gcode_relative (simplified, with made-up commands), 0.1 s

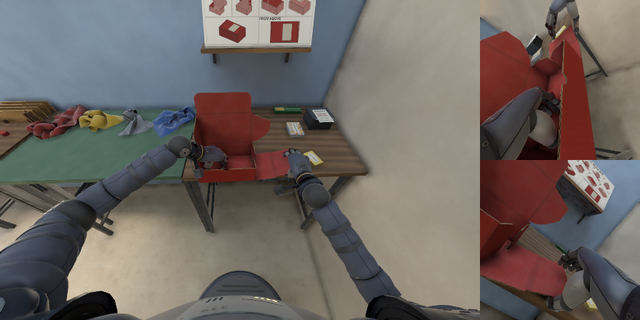R 551 -190 913, 58 3 -82, 81 5 58, 68, tips 15 5 124, 21 88 126, 4 88 126, -12 89 122, -27 89 109. L 550 105 888, 14 5 -99, -50 86 -2, 39, tips 16 -22 124, 21 -74 125, 4 -76 125, -13 -77 121, -28 -79 109. Base. Head 1 49. Camera 124 0 1426, 66 1 -75, 1 -100 0

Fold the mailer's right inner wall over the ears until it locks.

T1 G91 G1 X0.4 Y3.3 Z11.1 A0.0 B0.0 C0.0 S67.5
T2 G91 G1 X0.0 Y0.0 Z0.0 A0.0 B0.0 C0.0 S42.6
T2 M100 (thumb) -0.5 1.2 -0.2
T2 M100 (index) 0.2 -1.6 -0.3
